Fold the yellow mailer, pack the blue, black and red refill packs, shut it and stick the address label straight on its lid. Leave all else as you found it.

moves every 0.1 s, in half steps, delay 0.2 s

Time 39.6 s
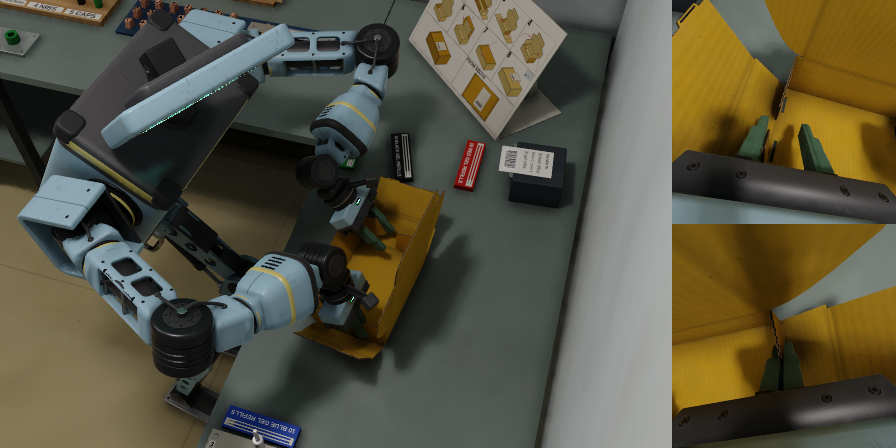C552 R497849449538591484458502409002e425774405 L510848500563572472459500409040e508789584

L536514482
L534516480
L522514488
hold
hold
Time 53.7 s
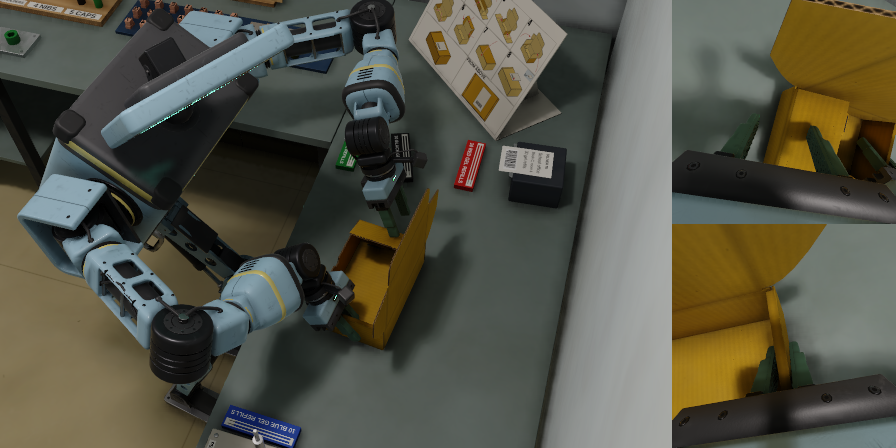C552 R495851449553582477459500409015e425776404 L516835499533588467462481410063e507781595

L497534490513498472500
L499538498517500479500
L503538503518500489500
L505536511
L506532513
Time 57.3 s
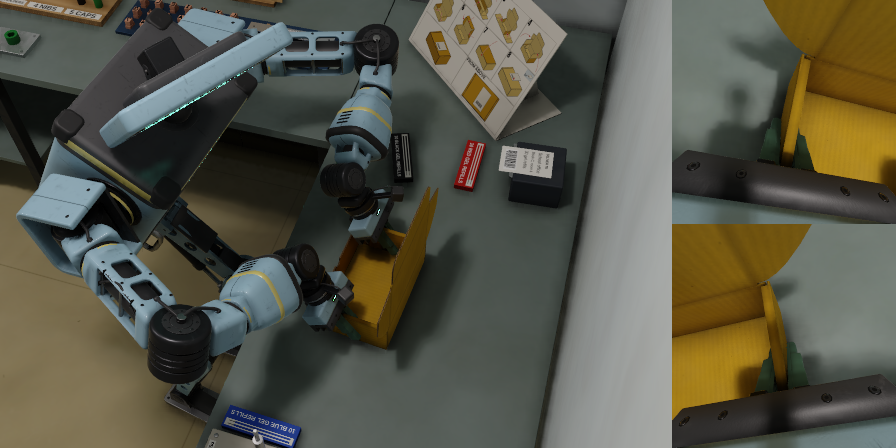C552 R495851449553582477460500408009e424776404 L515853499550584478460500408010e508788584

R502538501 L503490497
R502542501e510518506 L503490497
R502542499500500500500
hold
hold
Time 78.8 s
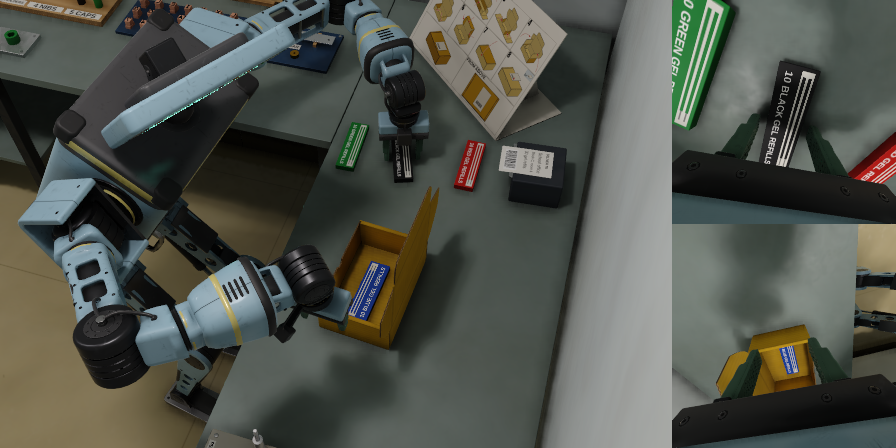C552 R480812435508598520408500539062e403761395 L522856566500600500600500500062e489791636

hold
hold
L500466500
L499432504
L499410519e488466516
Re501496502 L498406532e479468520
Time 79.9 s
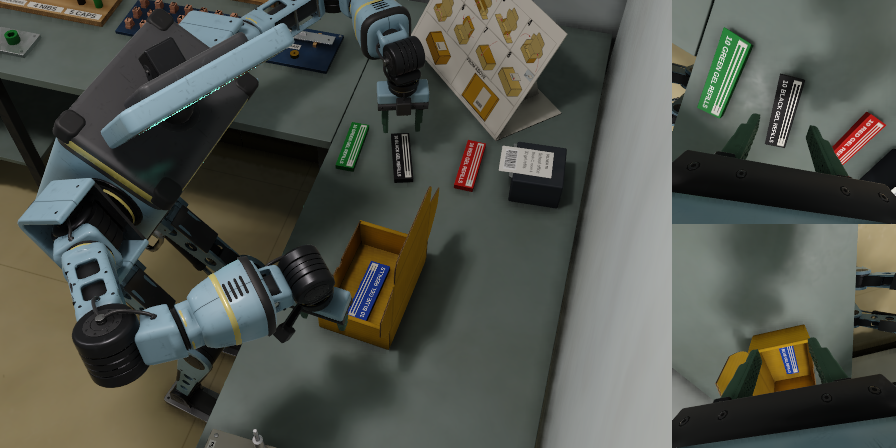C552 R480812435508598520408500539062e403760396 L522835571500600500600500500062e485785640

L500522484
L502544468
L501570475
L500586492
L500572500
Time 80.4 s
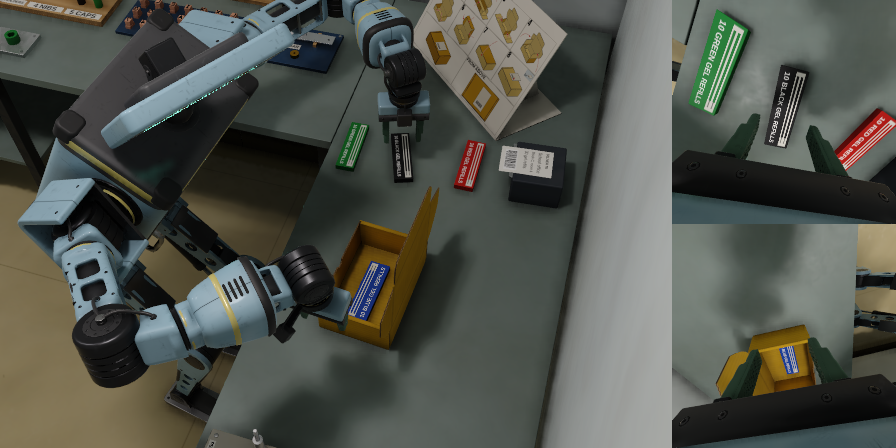C552 R480812435508598520408500539062e403760396 L522845566500600500600500500062e488787637

L500546500
L499522498
hold
hold
hold
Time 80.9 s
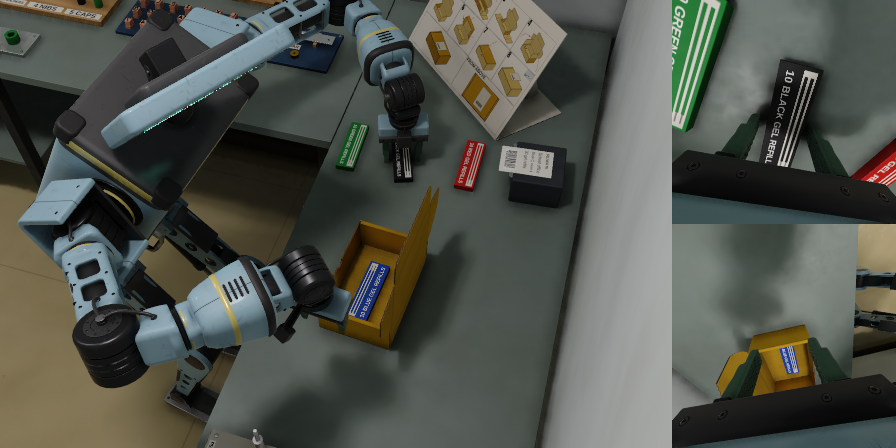C552 R479812435508598520408500539062e403760396 L522856566500600500600500500062e489791636

hold
L500500500500500500478
hold
hold
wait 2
L500498500500500500496
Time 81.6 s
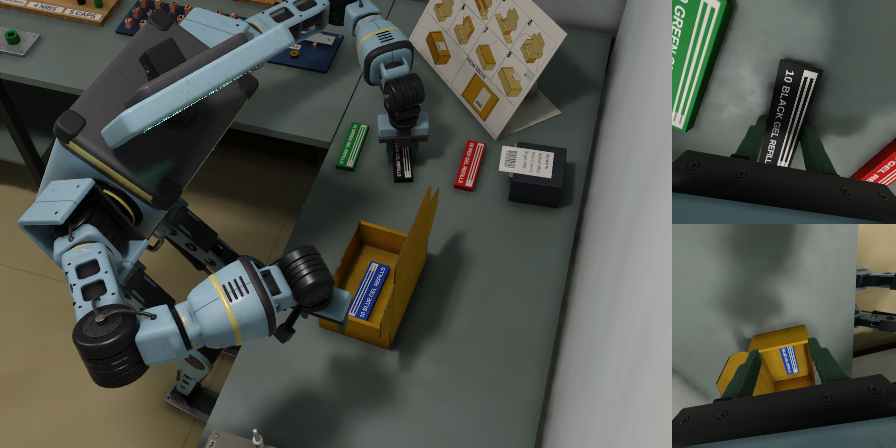C552 R479812435508598520408500539062e403760396 L522856566500600500600500500043e489791636

L501494498
L501480498
L500464500
L498442501
L498430492500502500500e502472499
L488436451500506500500
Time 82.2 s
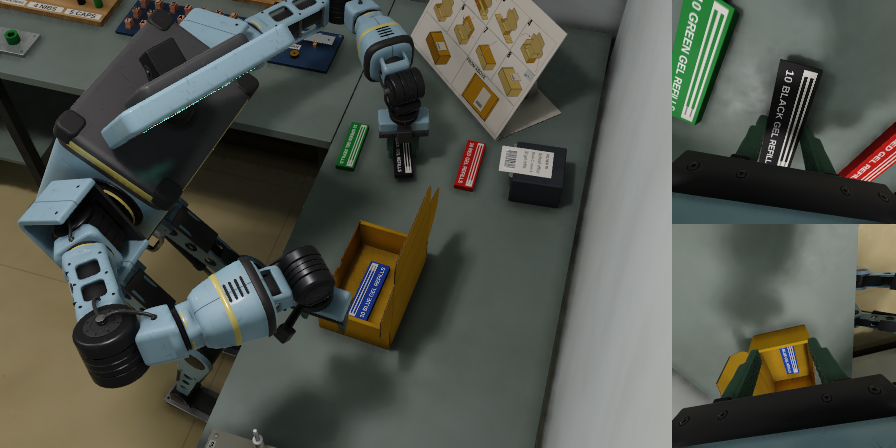C552 R480812435508598520408500539062e403760396 L522848566500600500600500500043e489789637

L479446408500512500500
L473452387500514500500
L470456384500514500500
L469468382500514500500
L471482381498514501500e538480392
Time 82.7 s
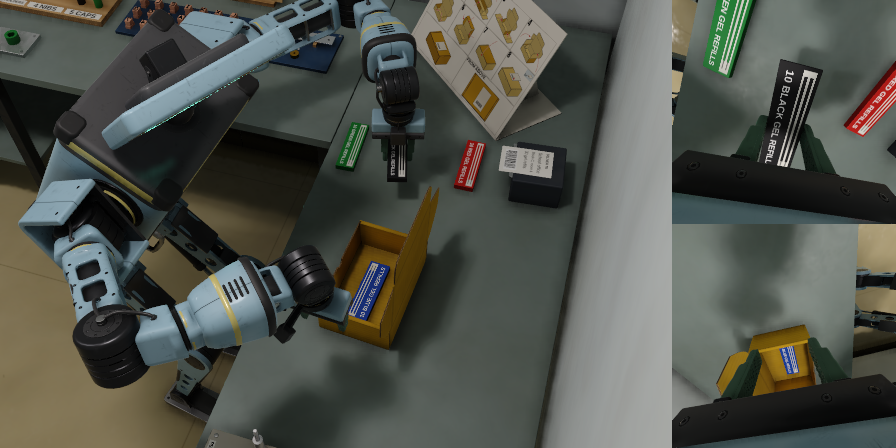C552 R480812435508598520408500539062e403760396 L516833543500600500599500490043e500783619

L470492378498514501500
L468498378500516500500
L469502380500516500500
L468500378498514501500
L468502378498514501500
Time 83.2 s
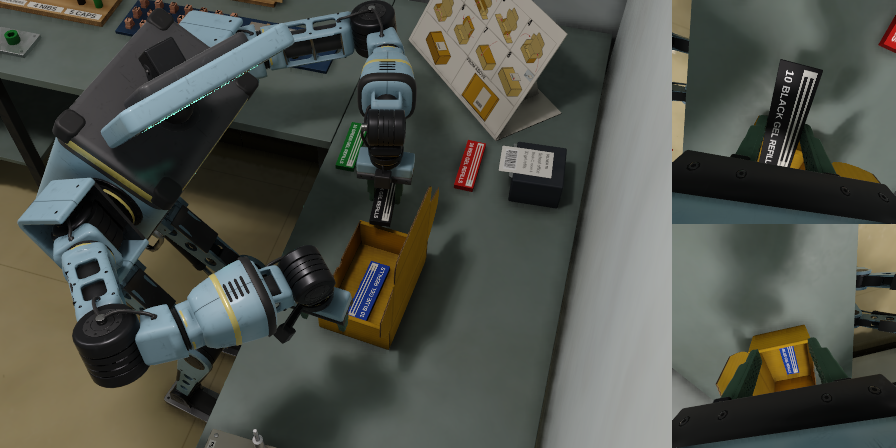C552 R480812435508598520408500539062e403760396 L508830509500600501597500476043e508780587

L468504378498516501500e485498380
L468504378498516501500e475498380
L471504388500514500500e467498389
L483502432
L496502478498502499500
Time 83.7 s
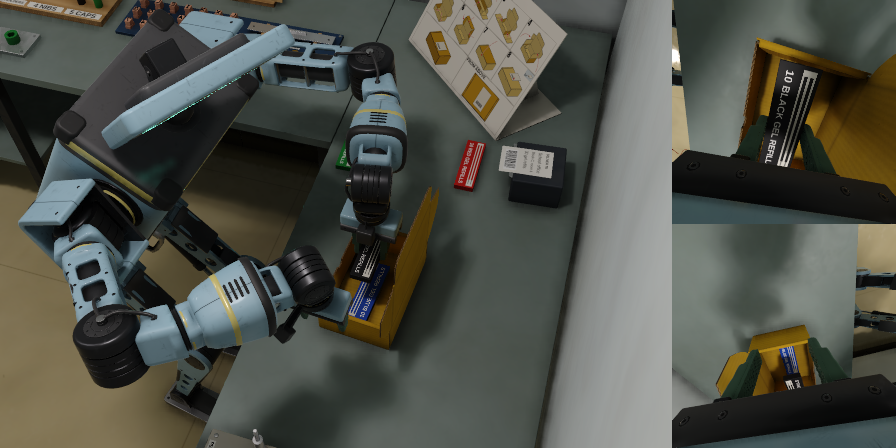C552 R480812435508598520408500539062e403760396 L499831476500600501593501463043e503780554

hold
hold
hold
hold
L500526500
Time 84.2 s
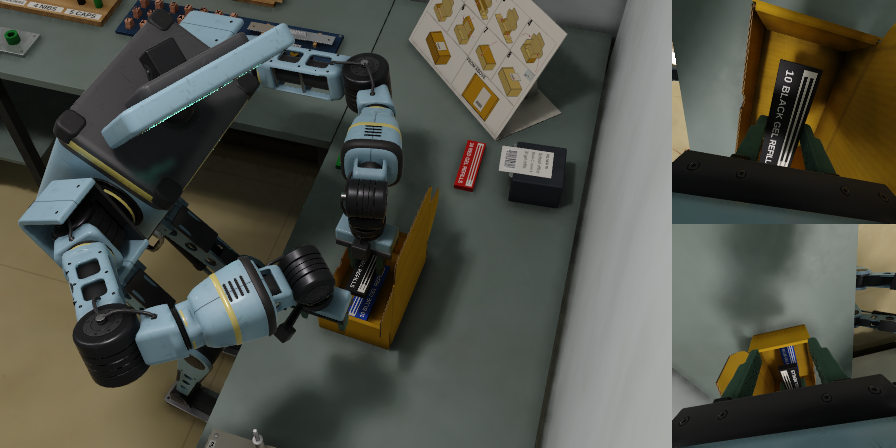C552 R480812435508598520408500539062e403760396 L499831474500600500592500462043e502780552

L502556499
L502580499
L500584500
L498566501
L499538498
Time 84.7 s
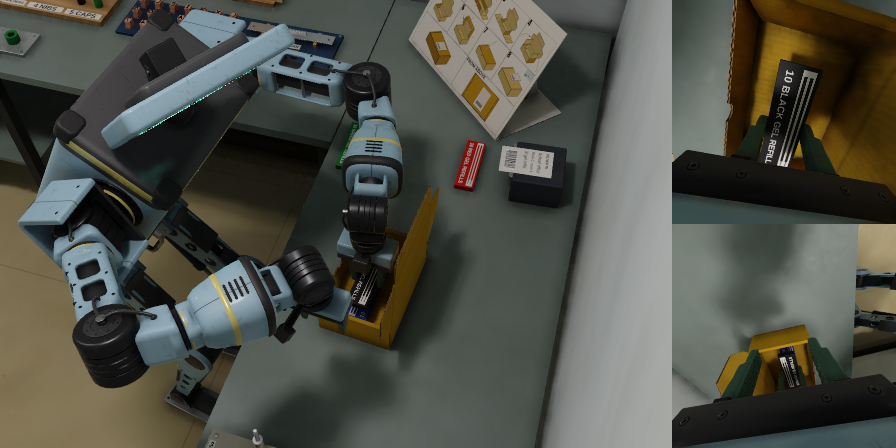C552 R480812435508598520408500539062e403760396 L499847474500600500592500462043e502788552

L500518500
hold
hold
L500504500500500500519
hold
hold
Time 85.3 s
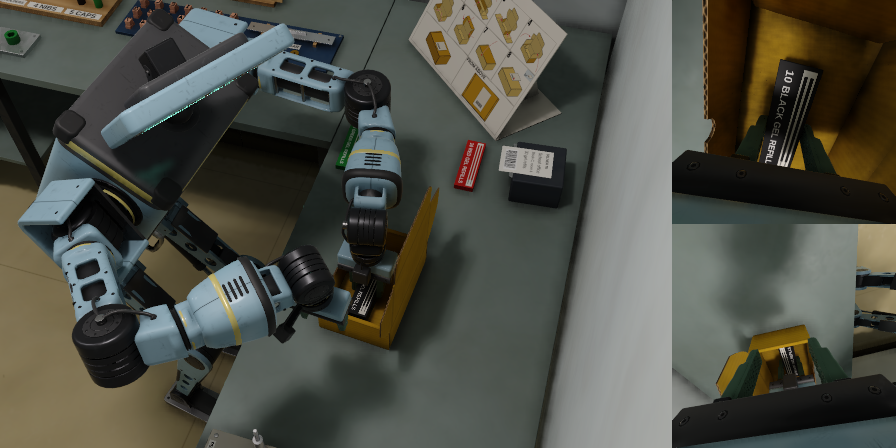C552 R479812435508598520408500539062e403760396 L499852473500600500592500462043e502791551

hold
L500496500
L500478500
L500456500
L500434500
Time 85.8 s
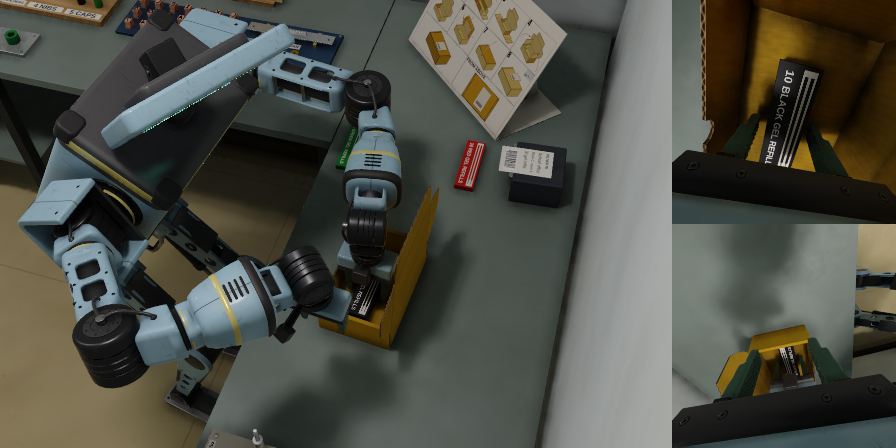C552 R479812435508598520408500539062e403760396 L499852473500600500592500462062e502790552

L504424507
L518426543
L535438582
L547464607
L549488617
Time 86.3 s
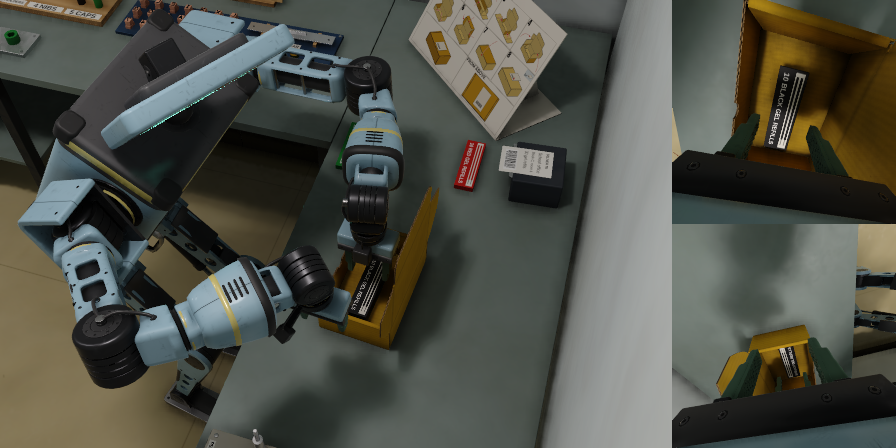C552 R479812435508598520408500539062e403760396 L501833480500600500592499462062e505781561

L549500617e513498613
L549500617e503498615
L549500617e495500609
L553500616
L562502609502498499500
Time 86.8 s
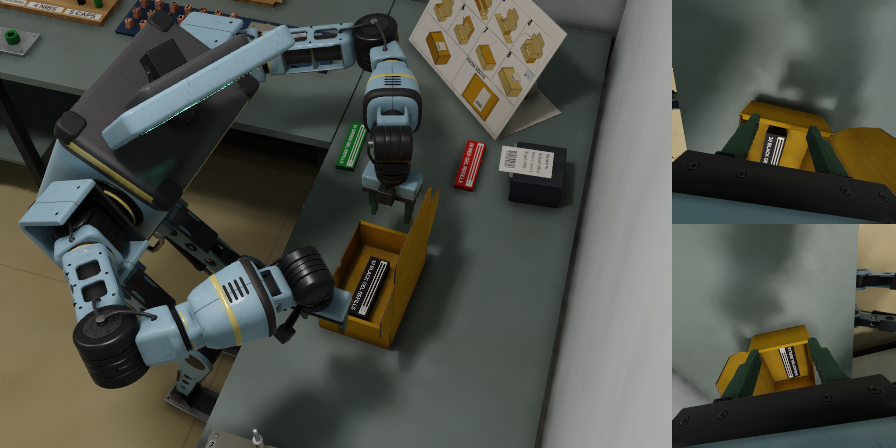C552 R479812435508598520408500539062e403760396 L515830512500600499592500462062e507780593

L572500600502496499500
L587500590
L599500580500496500500
L602502575500494500500e495500518
L601506573500494500500e499496504
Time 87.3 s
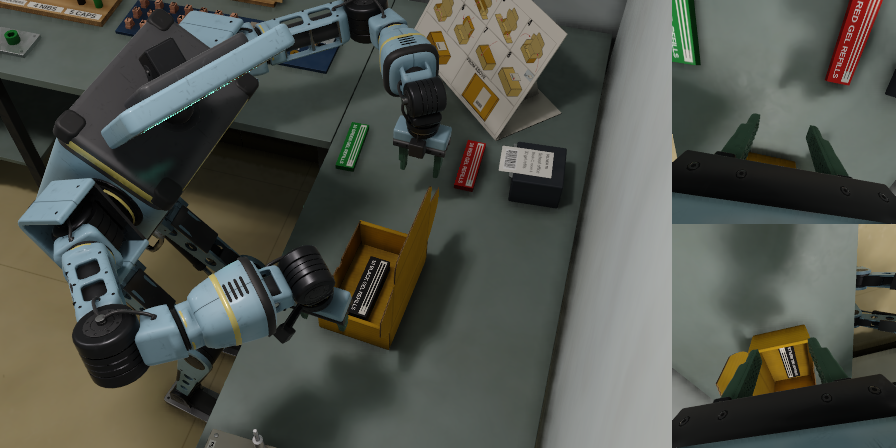C552 R479812435508598520408500539062e403760396 L535830540500600500593500464062e503782612

L598520570500496500500
L588532563500496500500
L552530537
hold
L499500498501500498500
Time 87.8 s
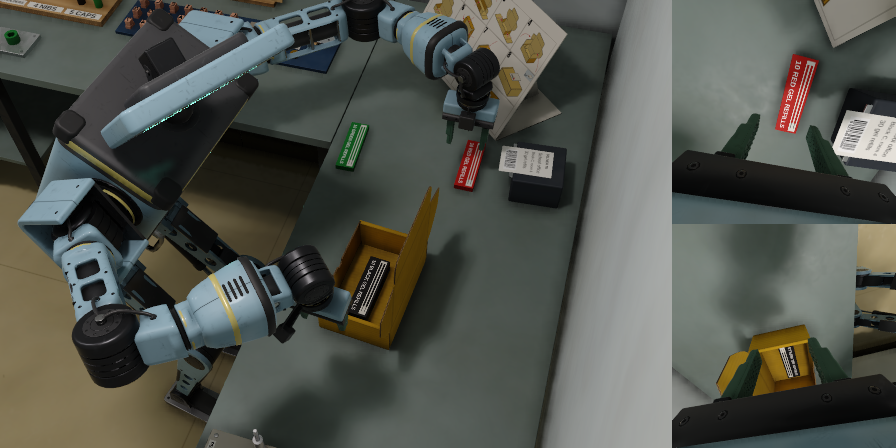C552 R480812435508598520408500539062e403760396 L561835559499600499595501468062e503784611

hold
L502504499
L503526497
L501550498
L502572499
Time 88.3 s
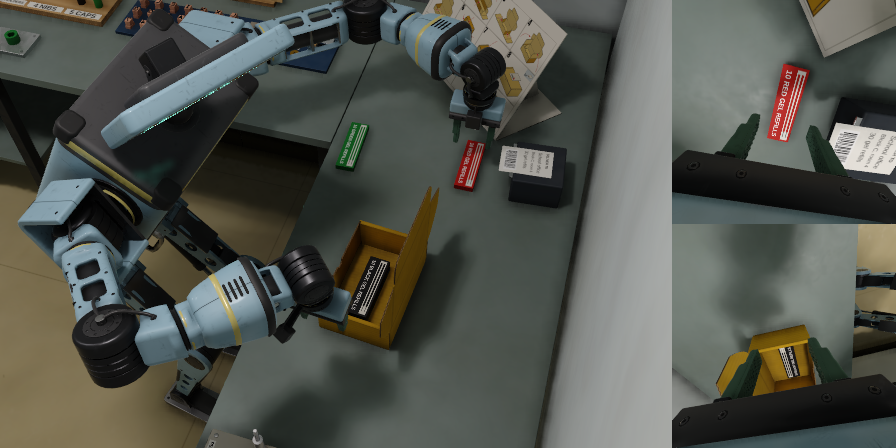C552 R479812435508598520408500539062e403760396 L562836559500600500595500468062e503785611

L502580499
L500566500
L499544498
L499522498
L500506500
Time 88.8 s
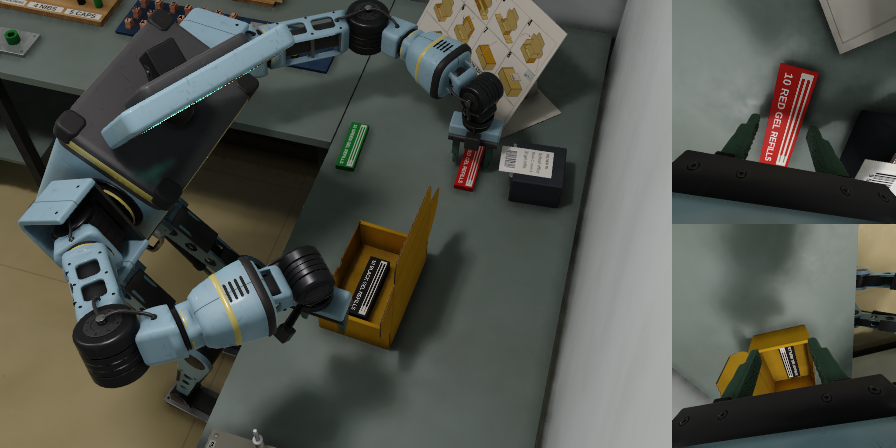C552 R480812435508598520408500539062e403760396 L562854559500600500595500468062e504793610

hold
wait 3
L500500500500500500478
hold
hold
hold
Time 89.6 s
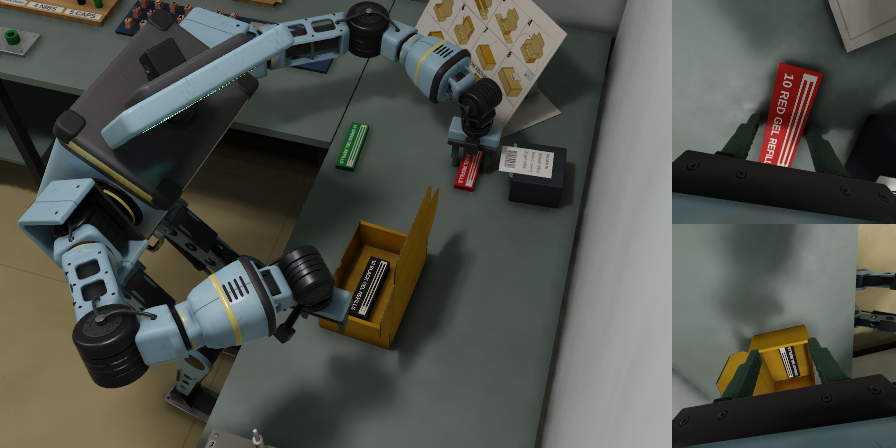C552 R479812435508598520408500539062e403760396 L562856559500600500595500468051e504793610

hold
L499498498500500500496
L501488498
L502472499
L500452500
L500434500
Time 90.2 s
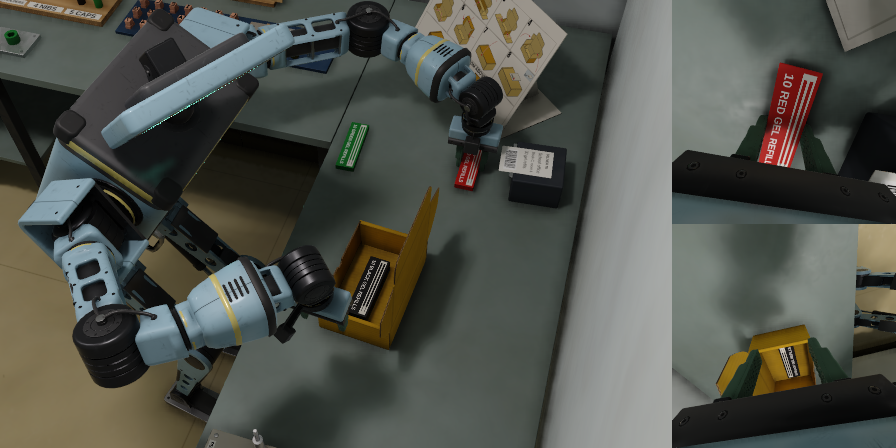C552 R480812435508598520408500539062e403760396 L562853559500600500595500468043e504792610

L487418489
L461406471e494454510
L433422452
L410458438500502500500
L397488429
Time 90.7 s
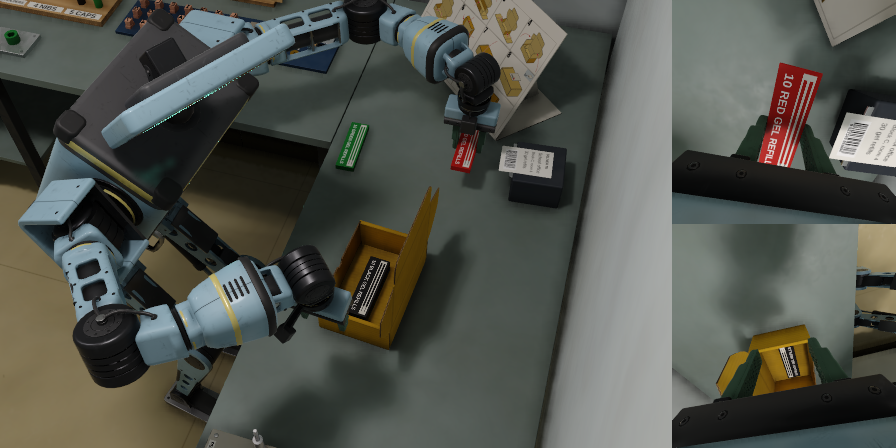C552 R479812435508598520408500539062e403760396 L554832553501600500595499468043e503782612

L394498424
L396500419
L403502413e515492450
L416502401500502500500
L431500388500504500500
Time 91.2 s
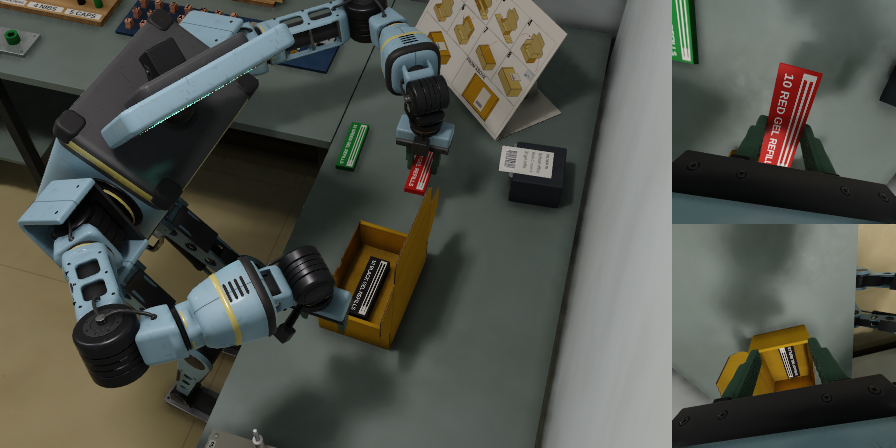C552 R479812435508598520408500539062e403760396 L526830531500600500594500467043e505781606

L444500381
L448500380499504502500
L450500379498504501500
L450500379500504500500e489494385
L450502379500504500500e479494379
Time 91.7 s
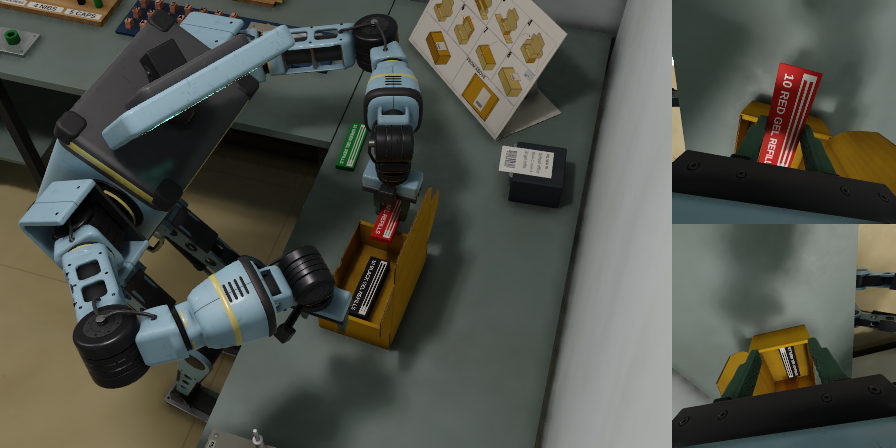C552 R480812435508598520408500539062e403760396 L510830499500600500593500464043e508780577

L448506380e469498382
L460508407498502501500e471502412
L482502457
hold
hold
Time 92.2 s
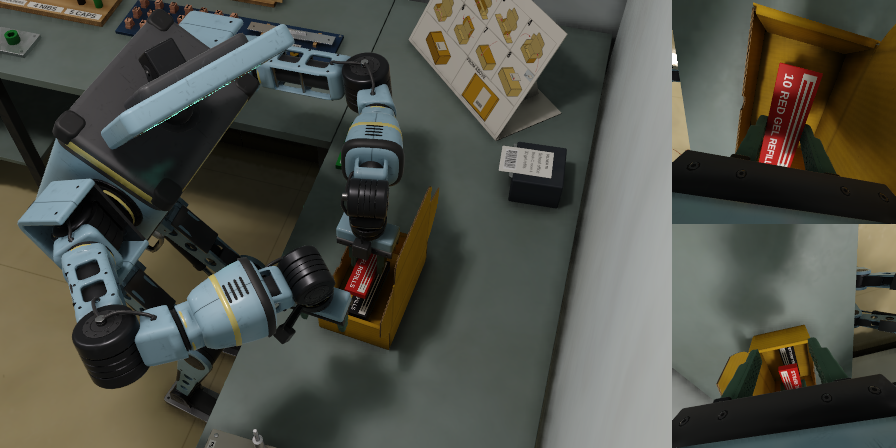C552 R479812435508598520408500539062e403760396 L498831473500600500592500462043e502780551

hold
hold
L500522500
L502544499
L500562500
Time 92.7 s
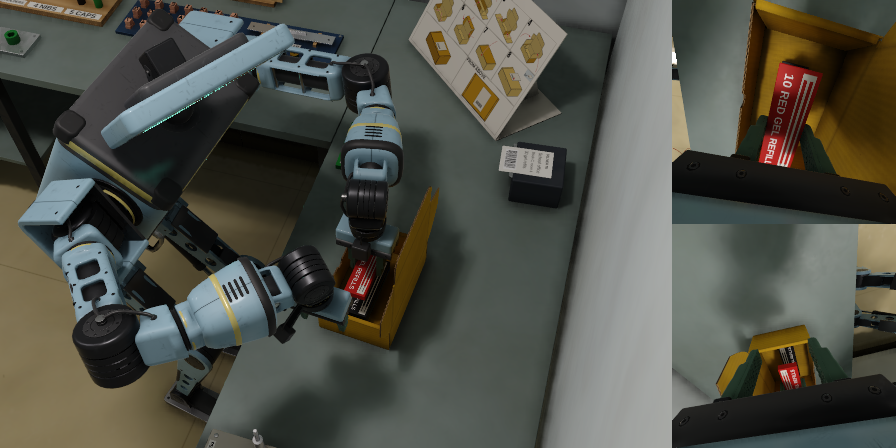C552 R479812435508598520408500539062e403760396 L499833473500600500592500462043e502781552

L500568500
L500556500
L500536500
L500516500
hold
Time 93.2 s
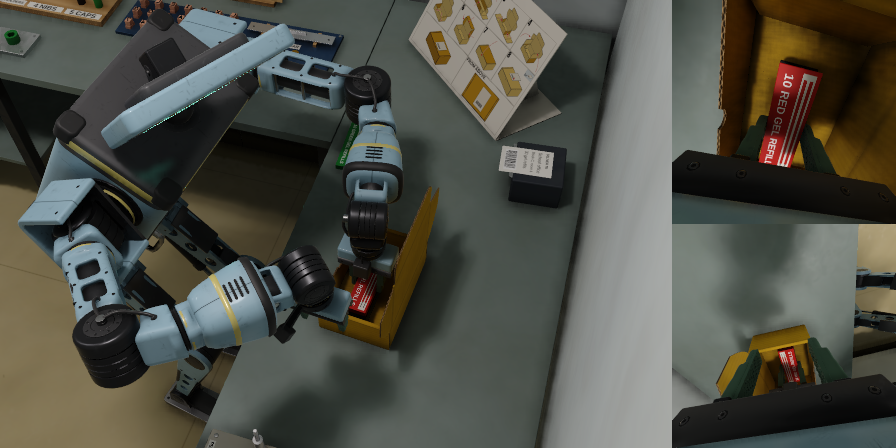C552 R480812435508598520408500539062e403760396 L499848473500600500592500462043e502789552

hold
R534486488521500492497 L500502500502500499517
R564474478541500484497 L500498500
R558478476537500485500 L502480499
R541482482526500489500 L500458500
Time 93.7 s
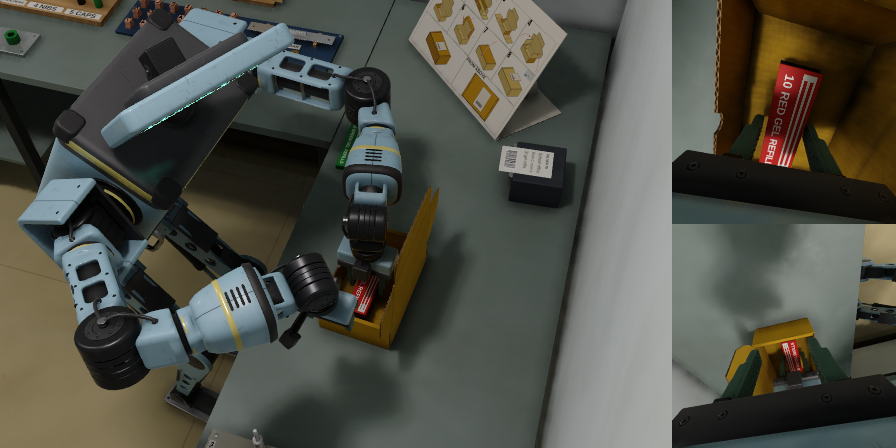C552 R486809433513593534408499539062e404764395 L499848474500600500592500462060e502789551

R532482489520502490500 L498444501
R532484489520502490500 L502438508
R532486487520500490500 L520442540498500501500
R532486489520500490500 L536450577496500501500
R529490494517500493500 L545470602496500501500
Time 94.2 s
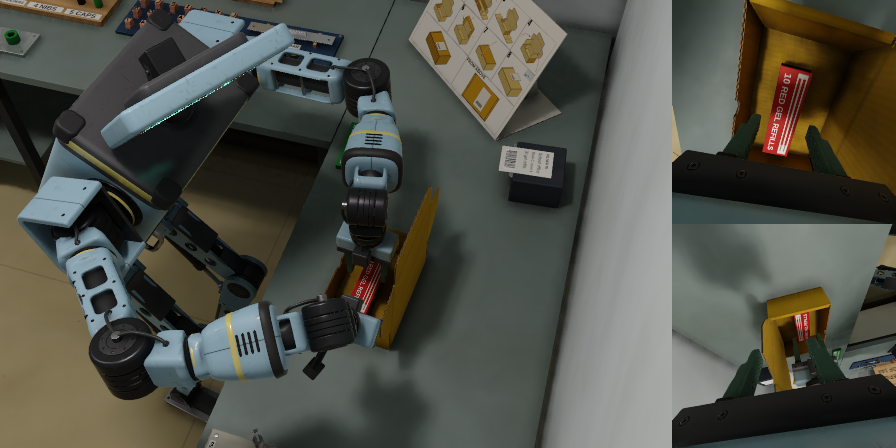C552 R496805428522581554408499539059e408770395 L500834477500600500592500462060e503782556

R526494497513500494500 L545488610496500501500
R519504503507502496500e512504505 L545500610497500503500e512500617
R513514509e509500504 L547502609
R510516512500500500500 L548500611498500501500
R508516512 L547498607494500502500
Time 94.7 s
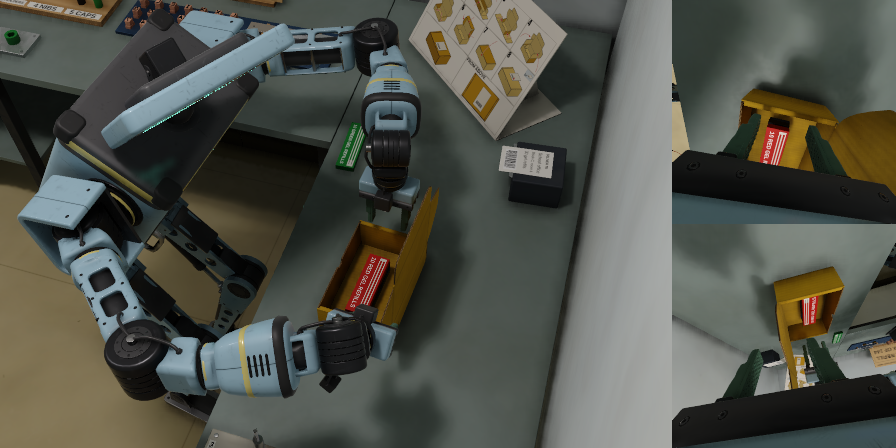C552 R503804428526574562408499539059e412773396 L513830506498600496592500462060e508781587

R510516512 L553480585484500509500
R510516512 L556458551469502515500
R509516510 L553432496454502521500
R507516510 L548412449445500526500
R507514509 L546402427439500527500
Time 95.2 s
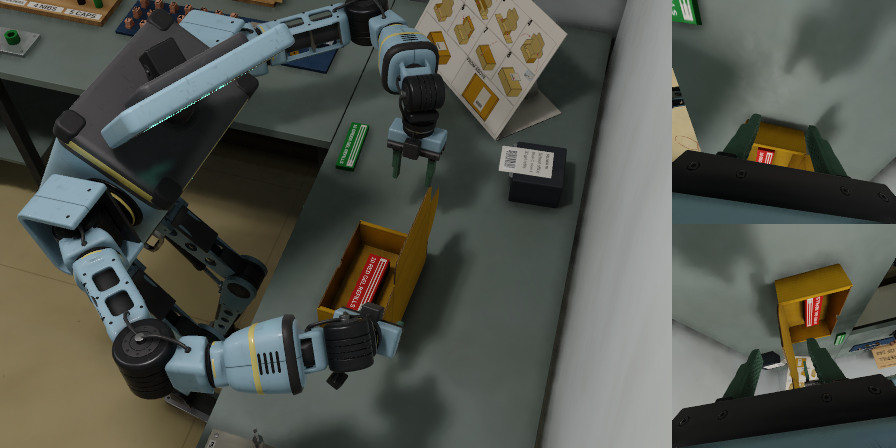C552 R505809432525575562408499539059e414774397 L527821523488595472592500461060e504783609

R505512509 L542412426441500525500
R503512510 L523468433463500517500
R503512510 L504528441e507514467
R505512509 L490552449e505518474
R505510509 L487544460e503520481
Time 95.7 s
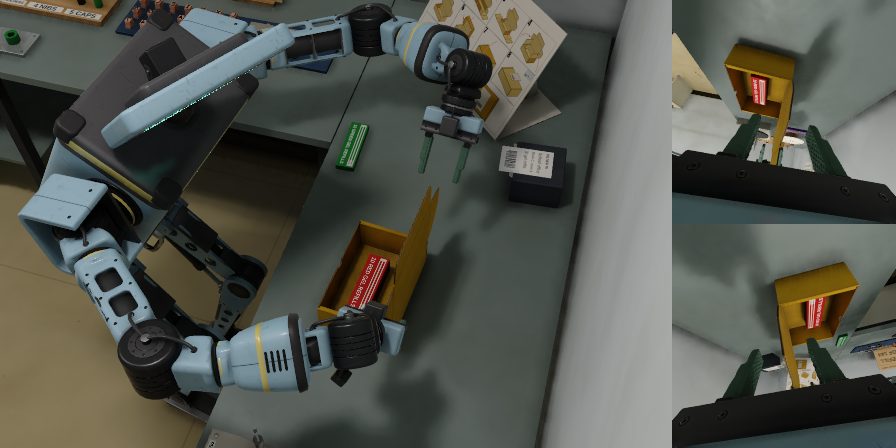C552 R506812434525575562408499539059e415776397 L535808505473574439592501460060e506787600

R502506506 L490526478e500510494
L496510495
hold
hold
R500500500500500500460 L498500499500500500460
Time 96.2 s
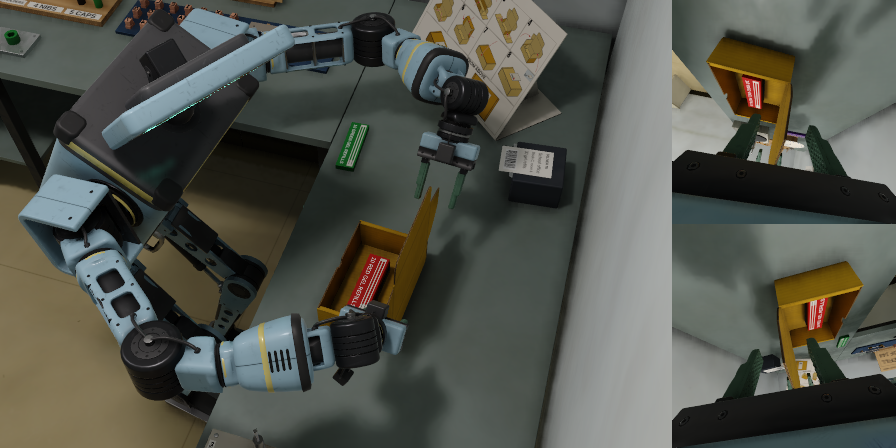C552 R507814436525575562408499539059e416777398 L533814500473574439592501461060e507790598

R498500501500500500460 L498500499499500498460
R498500501500500500460 L498500499499500498460
R498500501500502500462 L498500501500496500460
R497500503500516500500 L494500502500484500471
R493500506500532500500 L490500503500470500500
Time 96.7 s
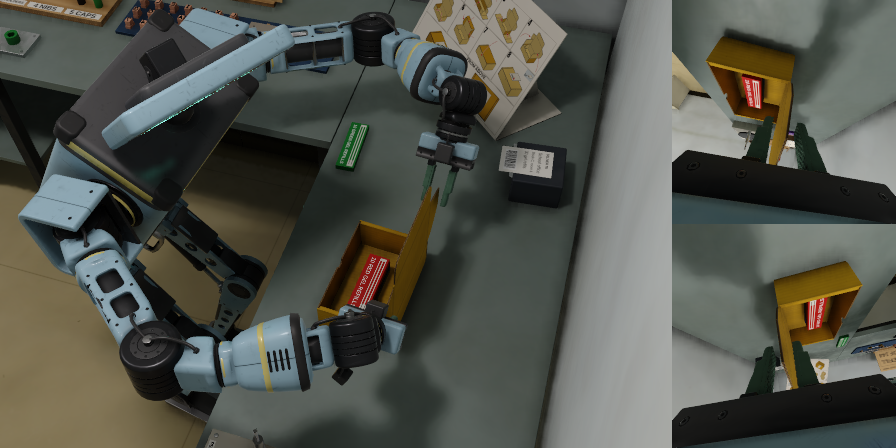C552 R506814436526575562408499539009e415777397 L533814499474574438592500462015e507790599

R488500510500546500500e447466480 L486500502502454499500e488482547
R485500513498556501500e443452483 L482500501502442499500e487472549
R483502515498560501500e450450491 L480500502502440499500e485472544
R487502514500556500500e465448501 L481500499500444500500e489476526
R491502513499548502500 L486500494500450500500e496480509
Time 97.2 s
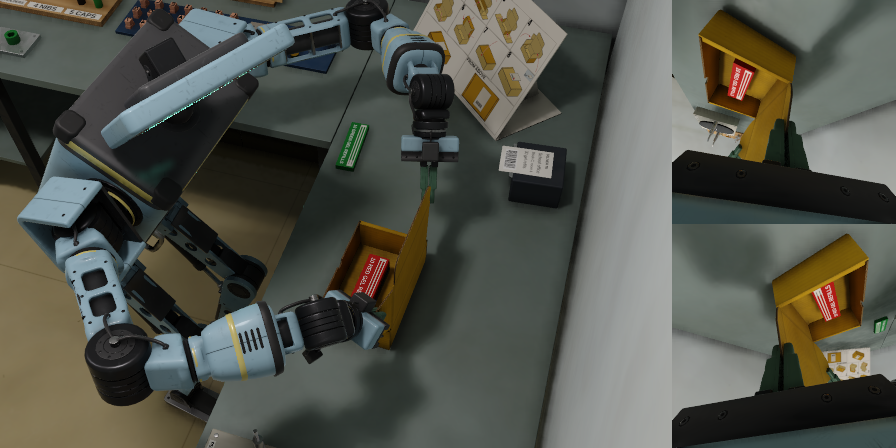C552 R503814438550574544434500575002e402768393 L529814500503574433600500505002e503785611

R495502512499542502500 L488500493500456500500e500480494
R496502514499542502500 L488500493502458499500e502472485
R496502514499542502500e510456522 L488500493502456501500e504470478
R496502514499544504500e518486514 L487500491501454502500
R498504515499546502500e528500511 L489498489500452500500
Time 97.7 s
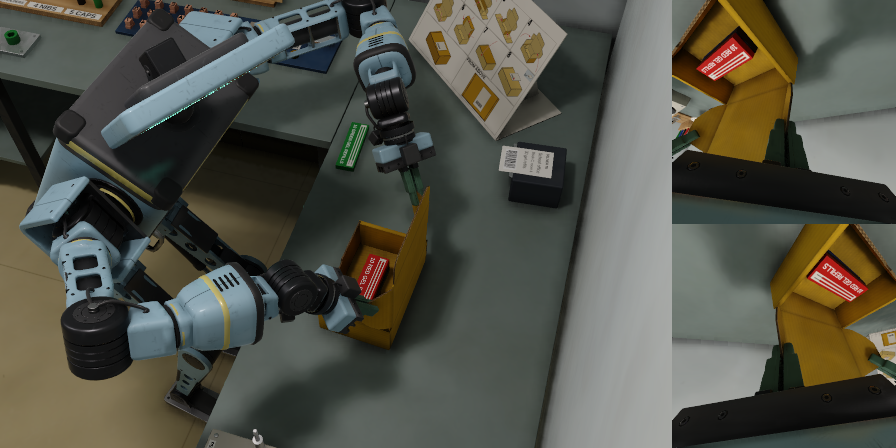C552 R501814442564574519471500596002e399753397 L525814499531574441588500547002e503779610

R502504516499548502500e539508512 L490498486502452499500
R502504516499550502500e550514517 L490498486500452500500
R505504517499554502500e563516524 L489500484500446500500
R508504521499568502500e584502549 L490500478500432500500
R510502522499578502500e598486575 L491500474502422499500
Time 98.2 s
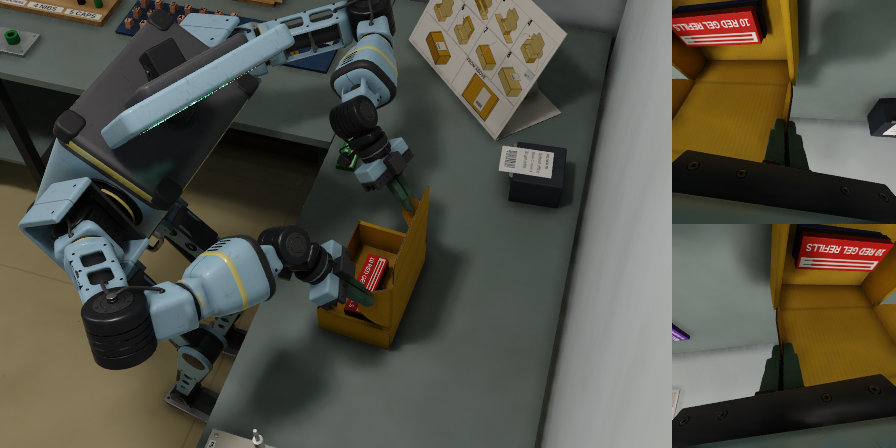C552 R501813446566574488519500598002e410755401 L521814496555575462557500582002e506774594

R509502516498552501500 L493498481500448500500
R506502507500518500500 L496498493500482500500
hold
R500502500501500502500
hold
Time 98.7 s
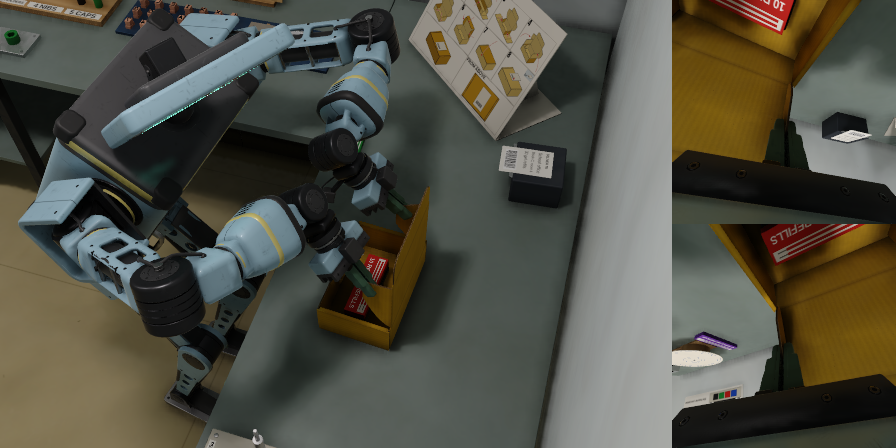C552 R502813450557574464554499584002e423753412 L520814493565574486522500598002e506771576

hold
R500502500501496502534 L500498500500504500534
R498500499501488502500 L499496502500512500500
R488492493500468500500 L496490514500532500500
R478480487500448500500 L493482527500552500500
R470472481500438500500e404504440 L493472535498562501500
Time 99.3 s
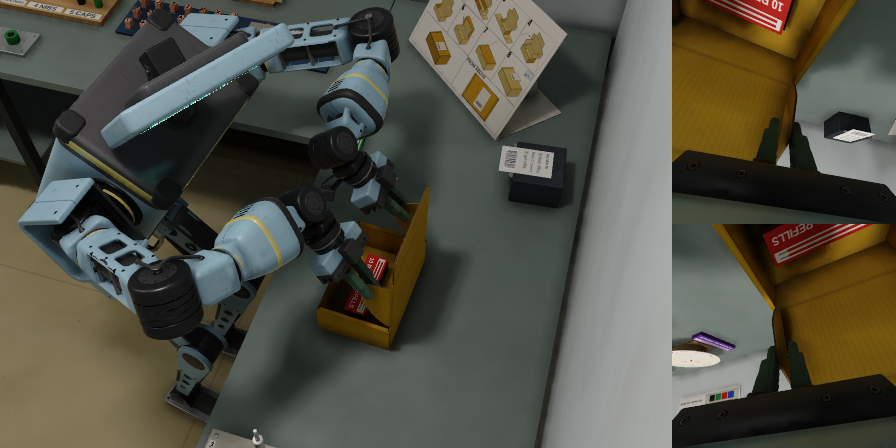C552 R502813449558575469547500588028e419754408 L520814493564574481529499596029e507771581

R469470478502436499500e398502447 L497470540500564500500e481500619
R470470475502438501500 L499470542501562502500e475498611
R477474471501442502500 L506474536501558502500e474506592
R488476466500448500500e443542468 L515480533500554500500e478514577
R492480465500448500500e463558471 L519482532500552500500
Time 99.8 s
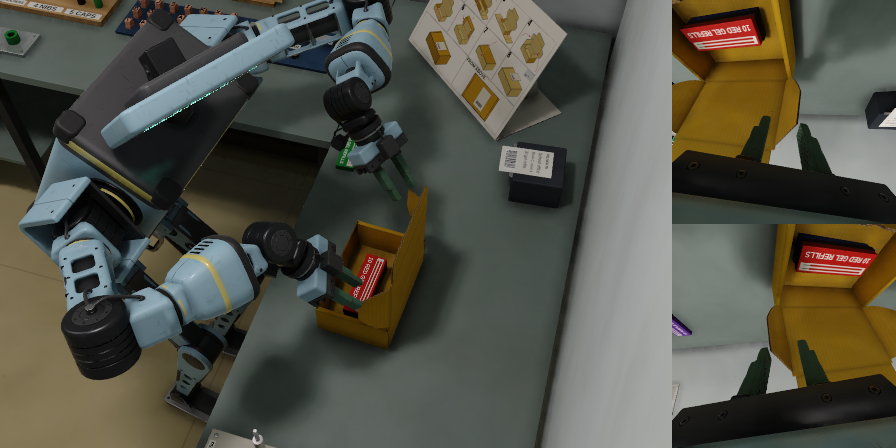C552 R494806443566575505492499600036e394757393 L519806504543575449576500565036e502772611

R499486465500446500500e483562478 L523488525500552500500
R512494468499446498500e511562487 L530496512500554500500
R523504471499444498500e534562495 L537502506500556500500e510532491
R525508472502442499500e549558503 L538506502498558501500e517552472
R528512482510438493500e557566509 L532514495488562501500e522576461
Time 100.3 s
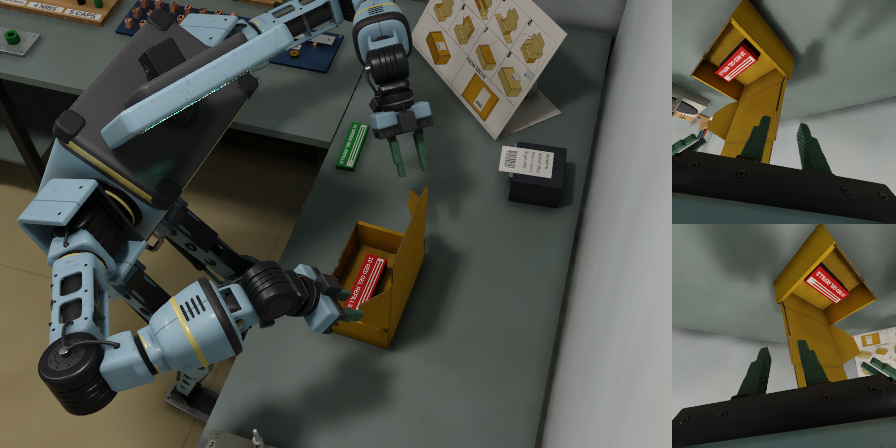C552 R494802434556575536446500584036e393774388 L525802510513574435598500520036e499778620

R528516490520436484500e567580517 L526518489476566505500e521590448
R528524494524438481500e574574527 L523526487472564506500e519586434
R526536505515458487500e559548527 L515536479480542503500e512560445
R524546520 L502548468
R522540542 L485540454
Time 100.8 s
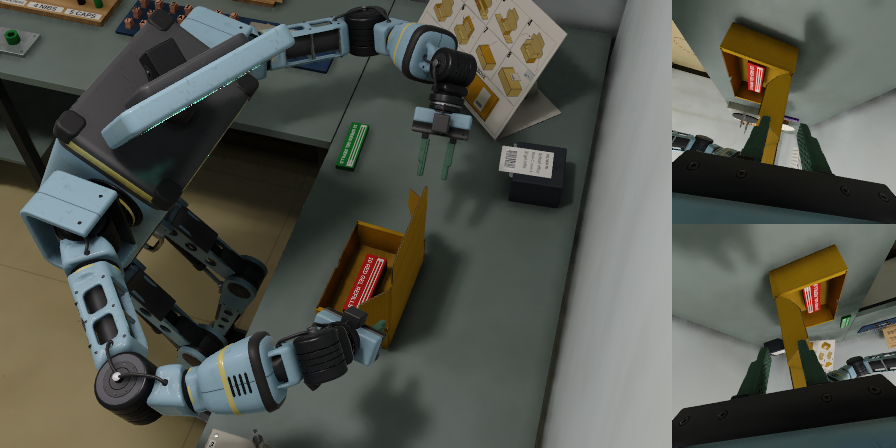C552 R501807430532562572409499541036e410791394 L534807507471562427593502464036e504799605

R524528558 L476528442
R529518567 L473518433
R528512569 L470512431
R519510561 L467508443
R508506550499500498500 L468506459499500498500
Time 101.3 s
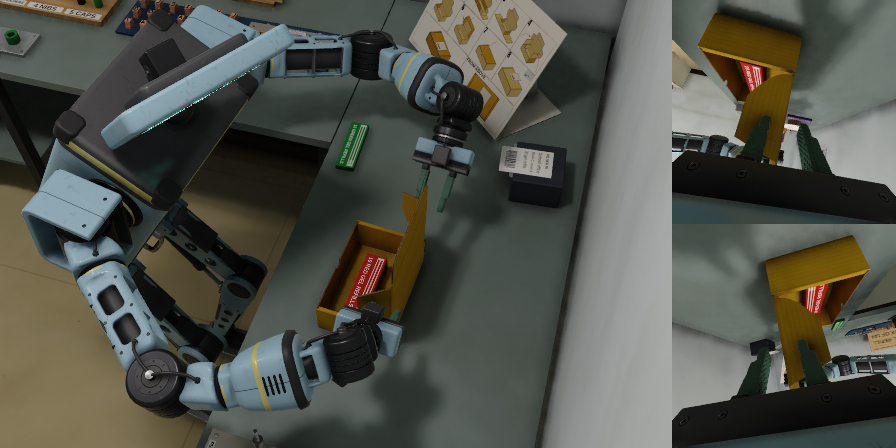C552 R508815444530562573408499538036e417795398 L529816493469562428592501461036e506802596

R491504534497500488500 L472504483495500489500
R479506520489500476500 L471508502489498476500
R467514515482502457497 L466514514481498455497
R457522518475500441509e412516460 L459522518475500439509
R457530518473500435500 L459530518473500435500
